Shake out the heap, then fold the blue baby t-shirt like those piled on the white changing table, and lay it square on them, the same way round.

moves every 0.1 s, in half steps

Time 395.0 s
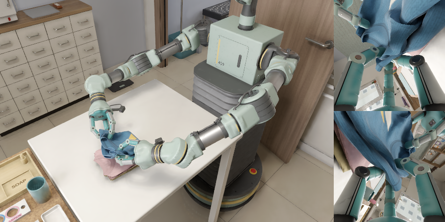C540 R439677419528541413488412454004t500495644i516507647m494505644e466660526 L455677397414541530546588511003t500505644i516495646m494495644e567630407

R487524491507514487500 L488524489513482495500
R487524491507514487500 L488524492513482495500
R488524492505514489500 L488526492513482495500
R491524495505512489500 L490524493513484495500
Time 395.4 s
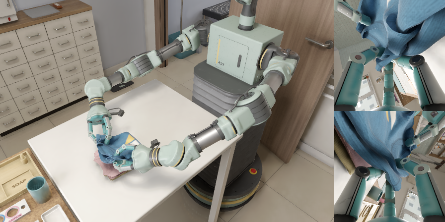C540 R436682417524542413476415452004t500495644i516507647m494505644e468660523 L452682394413542524547585523003t500505644i516495646m494495644e565633408

R494522495504512490500 L490522493511486497500
R494518495503510491500 L491518497510488498500
R494516497501510493500 L494518497507490498500
R496514499501508493500 L496514499507490498500
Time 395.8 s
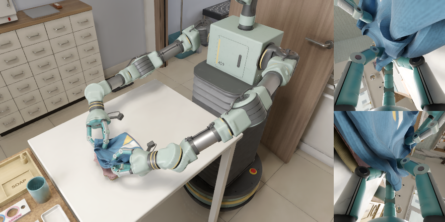C540 R433686416521543412469418453004t500495644i516507647m494505644e469661520 L450686393412542520547583531003t500505644i516495646m494495644e563636410

R499510499 L497510497506492500500
R501506501501504496500 L499506501
L501502501
hold
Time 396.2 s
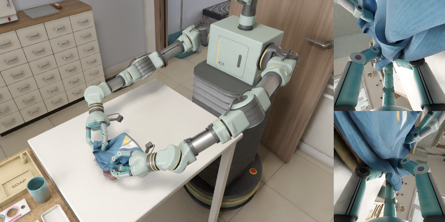C540 R433688415520542412465419453004t500495644i516507647m494505644e470660519 L449688392411542518546582535003t500505644i516495646m494495644e562638411

Rt500510494
Rt500509494
Rt500508495
hold
Rt500510494
R506496505t500515491
Rt500517489
Rt500511493
Rt500507495
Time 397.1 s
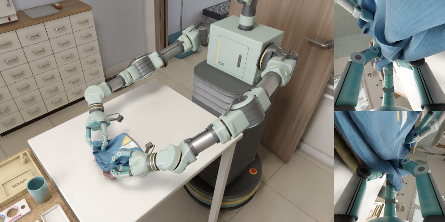C540 R433688415520543412465419453004t500497644i516508647m494506644e470661519 L449688392411542518546582535003t500505644i516495646m494495644e562638411

Rt500506496
Rt500506496
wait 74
R506496505501502496500t500492502i497500500m492503503 L503498503506498500500t500507502i497497500m492497503
R506496505501506490500t500481503i501503500m486506503 L503498503510496498500t500519503i501494500m486494503
R506498505502508483500t500478503i501504499m485507503 L502500504518492498500t500521503i501493500m484493503
R507502504504510479500t500480502m490505501 L503502506523490496500t500519503i502495500m491495502
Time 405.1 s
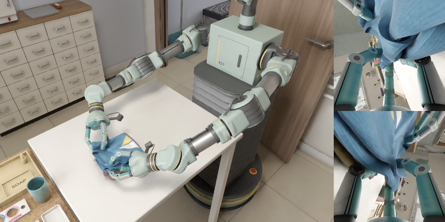C540 R433687415519542411461421454021t500484645i516510647m483510647e470661519 L449687392411542518546580540020t500517645i516490646m483491646e562638411

R506508503505512472500t500486502i501501500m498501500 L502506507528488496500t500514502i502499500m499499500
R507508501506516467500t500494501i499499500m502499499 L502508507532486498500t500506501i500502500
R506508503506516464500t500506499i493495497m510495497 L502506507535484497500t500495499i494505498m508504497
R507506501505516466500t500516495i484490491m518490491 L502506507537484496500t500486496i486509493m514508493
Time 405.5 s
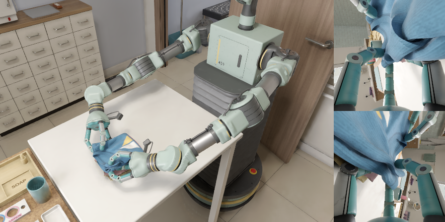C540 R433688415520542411445430455025t500476646i515509646m483510646e470661519 L449688392411541519544570556025t500523646i516490646m483490646e561638411

R506504503503516467500t500522491i477486485m524486485 L502504504534484496500t500481493i480512488m520512488
R506500503503514470500t500514494i484491490m516491490 L502500504530486498500t500487495i486508492m514508492e494522503
R506496505503512476500t500505499i492497497m507497497 L503498503523488499500t500498500i496502499m504501499
R506496505502508480500t500499501i499500501m500502501 L504498504517492499500t500503502i502499502m498497502
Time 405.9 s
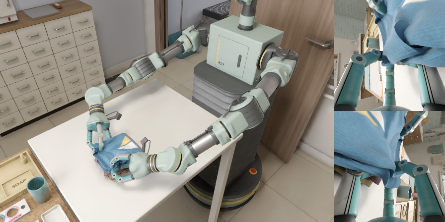C540 R433689415520540410430442459008t500486644i510505643m490504643e471662519 L449689392410540519540558571006t500513643i509495643m490496643e562639411

Rt500497502i501501502m498503502 L504498504511494500500
R504496504500504494500t500499501i500501501
Ri499500500m501501501
Lm500500501
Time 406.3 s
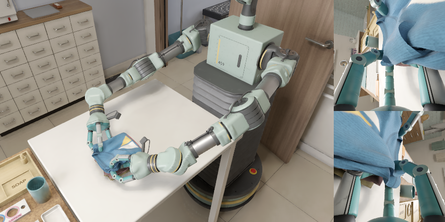C540 R433689415520539410426446460013t500484646i512507645m487507645e471662519 L449689393410539519539554575011t500515645i510494645m488493644e562640410

Rm501500500 Lt500501501i501499501m499499501
Ri499500500 Li502499501m499499501
Rm500501500 Lt500501501m499499501
Rt500499500i500500501
Rm499501500
